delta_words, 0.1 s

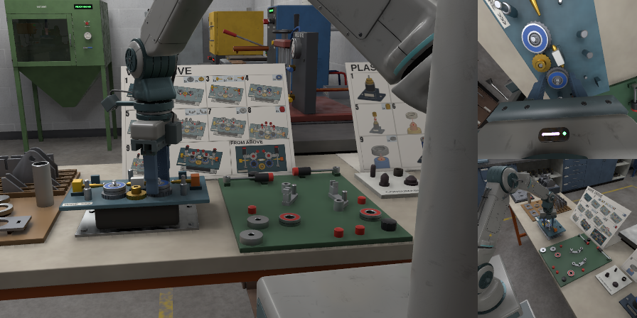R -150 275 839, 0 100 0, 21 0 98, 46. Base. Camera 358, 0 27 96, 100 1 0

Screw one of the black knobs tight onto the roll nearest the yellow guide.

R right 1 up 12 tipaway 0 B500500500
